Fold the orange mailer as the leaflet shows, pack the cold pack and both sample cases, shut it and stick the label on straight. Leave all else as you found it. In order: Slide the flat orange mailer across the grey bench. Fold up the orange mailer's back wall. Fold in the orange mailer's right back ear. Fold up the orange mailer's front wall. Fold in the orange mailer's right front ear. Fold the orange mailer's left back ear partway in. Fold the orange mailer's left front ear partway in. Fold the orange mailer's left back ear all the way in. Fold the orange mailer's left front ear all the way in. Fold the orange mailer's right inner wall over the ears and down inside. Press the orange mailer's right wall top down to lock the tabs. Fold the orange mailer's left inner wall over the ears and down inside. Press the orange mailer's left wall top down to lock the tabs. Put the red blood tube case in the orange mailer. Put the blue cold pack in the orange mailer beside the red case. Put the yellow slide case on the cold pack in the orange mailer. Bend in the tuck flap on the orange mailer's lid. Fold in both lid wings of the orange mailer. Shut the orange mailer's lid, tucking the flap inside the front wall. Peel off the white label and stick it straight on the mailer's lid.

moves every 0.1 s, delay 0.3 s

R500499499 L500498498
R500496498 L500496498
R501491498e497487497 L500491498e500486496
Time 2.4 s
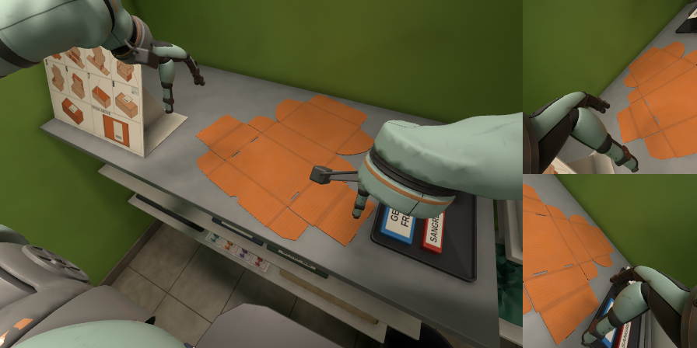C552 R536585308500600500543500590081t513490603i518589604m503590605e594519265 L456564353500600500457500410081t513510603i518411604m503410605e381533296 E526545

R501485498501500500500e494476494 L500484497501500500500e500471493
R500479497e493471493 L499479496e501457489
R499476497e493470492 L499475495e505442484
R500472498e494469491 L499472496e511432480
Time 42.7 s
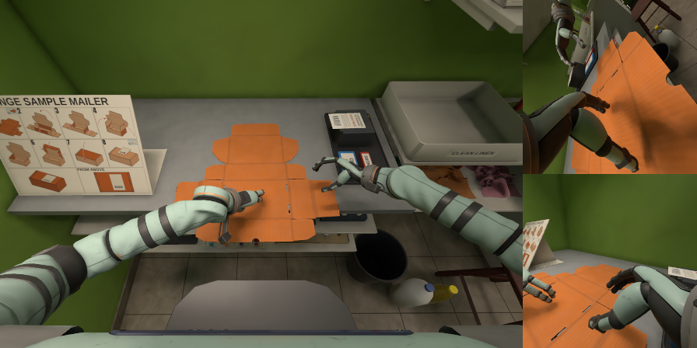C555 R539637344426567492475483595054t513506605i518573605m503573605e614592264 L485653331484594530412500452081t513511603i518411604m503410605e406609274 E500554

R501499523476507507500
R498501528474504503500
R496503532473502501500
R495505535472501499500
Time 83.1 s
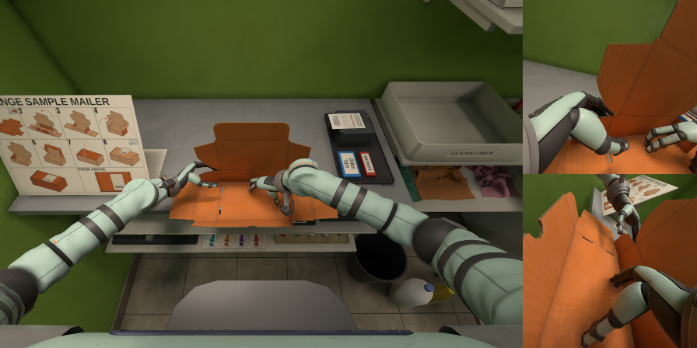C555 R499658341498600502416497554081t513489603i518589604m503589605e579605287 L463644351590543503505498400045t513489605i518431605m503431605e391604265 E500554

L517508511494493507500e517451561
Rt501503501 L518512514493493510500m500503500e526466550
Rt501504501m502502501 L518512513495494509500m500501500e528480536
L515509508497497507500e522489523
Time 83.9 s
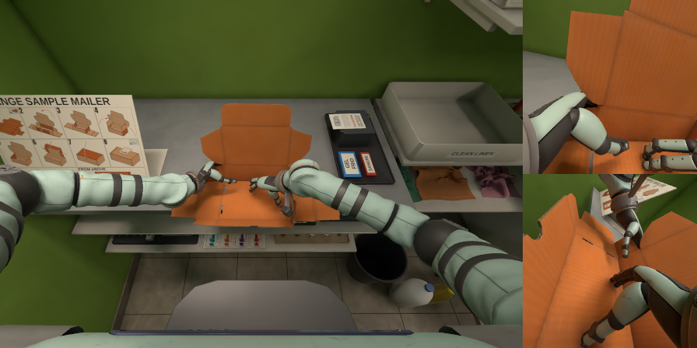C555 R500658341497600503416496554081t512488603i518589604m503590605e580605286 L474649357583554513523489403043t513489605i518434605m503433606e396578297 E500554

Rm504501502 L494488490504509495500m500500499
Rt502505501 L486485490506510493500
Rt501505501 L477491496506507496500e481511474
Rt500505501m502499502 L473495498505505497500e490481503
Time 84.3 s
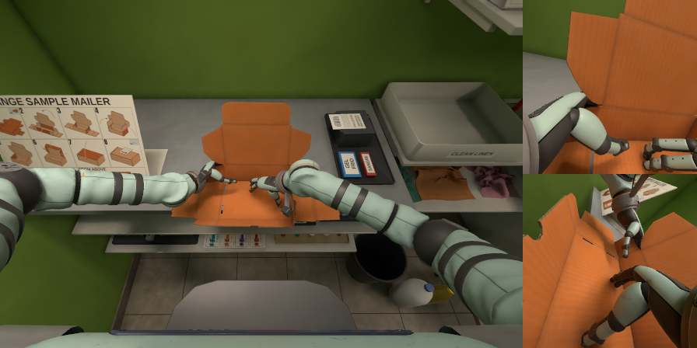C555 R500658341498600502416497554081t513489603i518589604m503590605e580605286 L474649356583554512521489403043t513489605i518433605m503433606e396578297 E500554

Rt500505501 L475496495504507496500t500497500i500503500m500499500
Rt500505501m502497502 L477495487506508496500t500495500i500501500
L479495475510509497500
Rt500504500 L484493465514509497500i500502500m500502500
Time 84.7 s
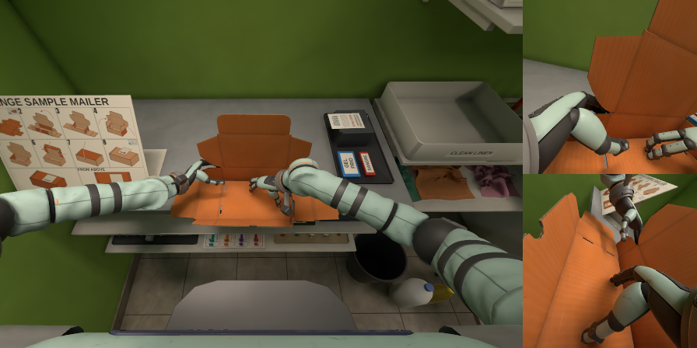C555 R500658341498600502416497554081t513491603i518589604m504592605e579605287 L465645353588546506509497400044t513489605i518432605m503431605e387580288 E500554

Rm502496501 L489492458516509498500t500491498i500507499m500507499
Rt499504500 L492492456515508499500t500492498
Rt500505501 L491494456513507499500t500491498i500507499m500506500
Rt500505501m502495502 L489497456509505499500t500504501i500500501m500501501
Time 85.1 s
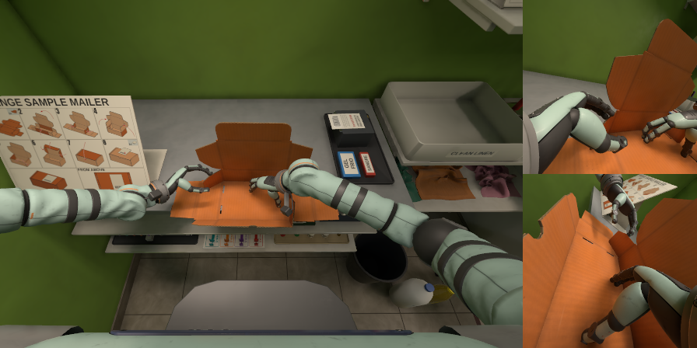C555 R500658341498600502416497554081t514490603i518589604m504592605e579605287 L456642342591542501496511401041t513484605i518433605m503428605e381576284 E500554

L488501458504502500500m500504501
L492501474
Rm502494502
Rm503494503 L500500501
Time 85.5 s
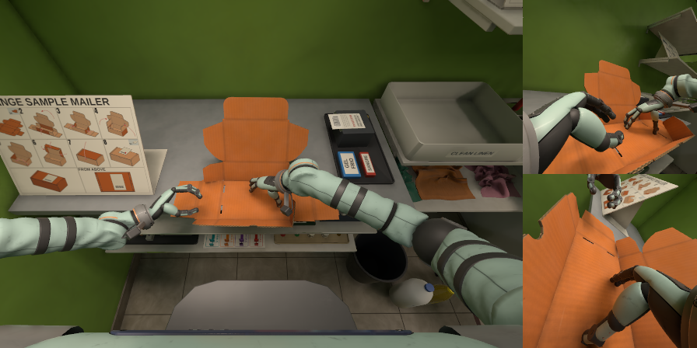C555 R500658341498600502416497554081t513489602i518589604m503591604e579605287 L452640323591541500487530406026t513477603i518440605m503435605e374575272 E500554

hold
Rm503493503
Rt500505501
L500500502
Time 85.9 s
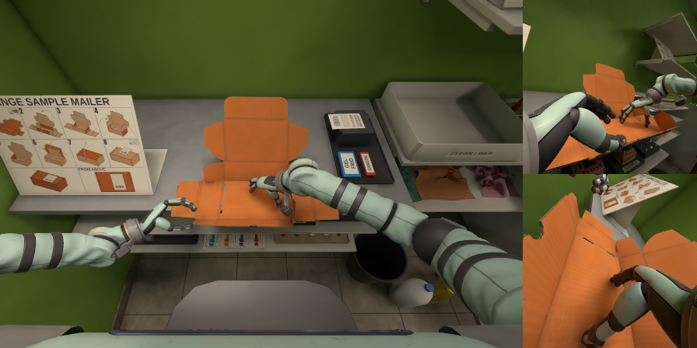C555 R500658341498600502416498554081t513490602i518589604m503591604e579605287 L450640316591541501487531406032t513482604i518438606m503438605e372575268 E500554

Rm503493503 L500500503
hold
hold
Rm503492502
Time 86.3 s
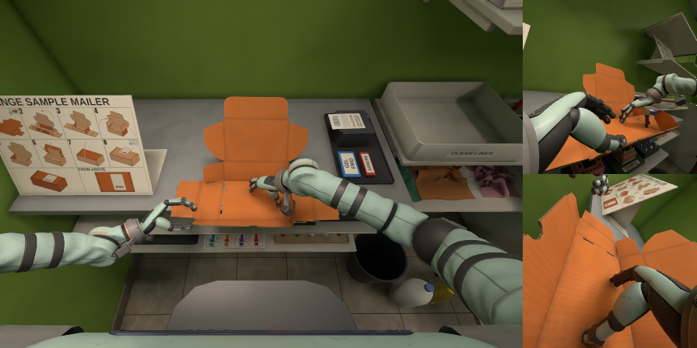C555 R500658341498600502416497554081t513490602i518589604m503591605e579605287 L450640316591541501487531406032t513482604i518438606m503438605e372575269 E500554

hold
hold
hold
Rm503492503
hold
Rm503491503
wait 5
Rt499505501
Rm503490502
hold
hold
Rm503490503
hold
Rm503490503
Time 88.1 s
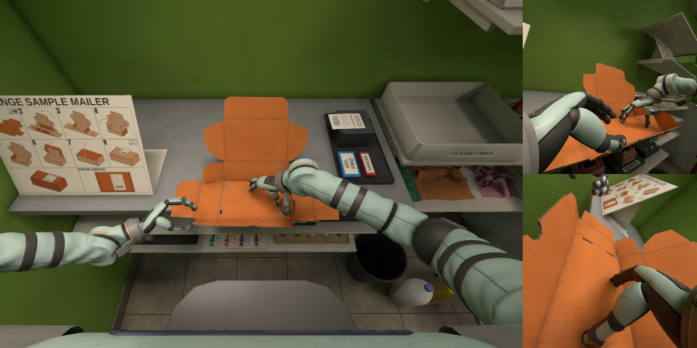C555 R500658341498600502416497554081t513490602i518589604m503590605e579605287 L451640316591541501487531406032t513482604i518438606m503438605e372575269 E500554

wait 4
Rm503489503
hold
L501502501
L504514503500501500500
L507525505500502500500
L507525506500502500500e515519512
Rm503489502 L505518506
L502504510503500500500
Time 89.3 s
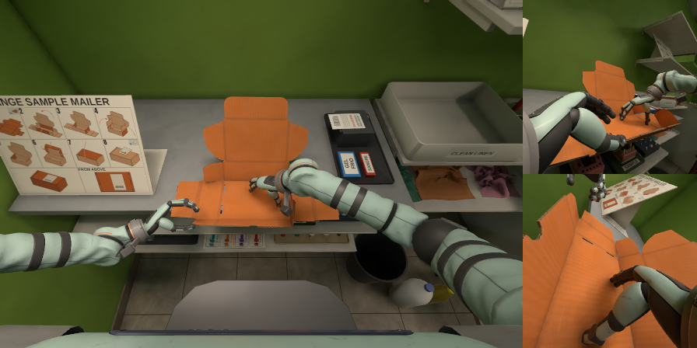C555 R500658341498600502416497554081t513490602i518589604m503590605e579605287 L452645317591541500486531406032t513482604i518438606m503438605e373577270 E500554

L501490514506499500500
L503485515508499501500
L506485514510499501500t500499500i500502500m500501500
L509486512511498501500t500494499i500505499m500502499
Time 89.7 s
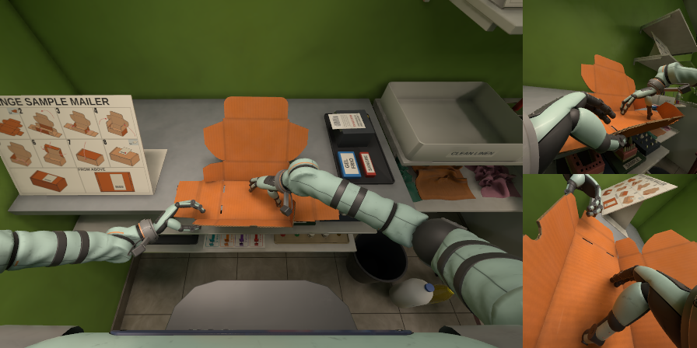C555 R500658341498600502416497554081t513490602i518589604m503590605e579605287 L453650320592540500485534407032t513483604i518438606m503438605e378583273 E500554

L513488509511498501500t501487498i500509498m500504499
L516491506511499501500t502479495i499512497m500506498
L518494503510501501500t502482495
L518497501506506500500t502483494i500508497m500505498
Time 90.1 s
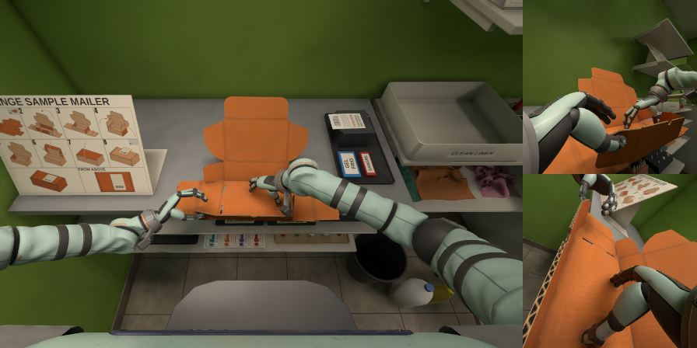C555 R500658341498600502416497554081t513490602i518589604m503590605e579605287 L457644326591541508486548413029t512482604i518442605m503440605e379583273 E500554

Rt500505501 L519500500503512500500t501492497i500503499m500502500
L520502498501516500500t501500500i500497501m500499501
L519504496500518500500t500500501i500501501m500502501
L516506494500518500500t499500501i500504500m500504500
